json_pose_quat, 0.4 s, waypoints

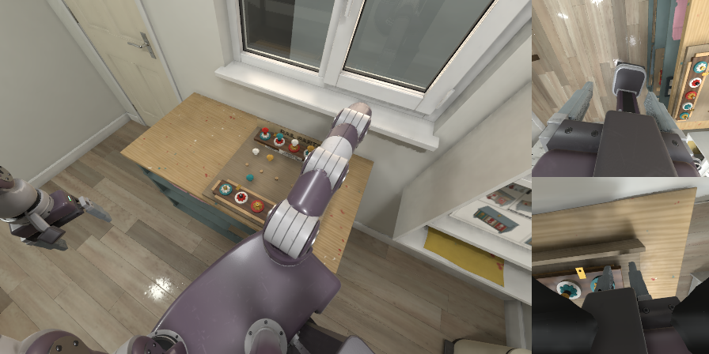R 201 -740 107, 2 -4 -100, -94 -35 -1, 30. L 415 176 360, 0 0 -100, 0 -100 0, 94. Base. Head -43 57. Camera -8 -50 849, 40 -36 -84, -68 -73 0
{"right": {"position": [0.201, -0.740, 0.107], "rotation": [0.011, 0.822, -0.569, 0.020], "gripper": 0.030}, "left": {"position": [0.415, 0.176, 0.360], "rotation": [0.000, -1.000, 0.000, 0.001], "gripper": 0.094}, "base": [0.000, 0.000, 0.000], "head": [-0.745, 1.001]}

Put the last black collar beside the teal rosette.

{"right": {"position": [0.202, -0.745, 0.033], "rotation": [0.009, 0.810, -0.586, 0.021]}}
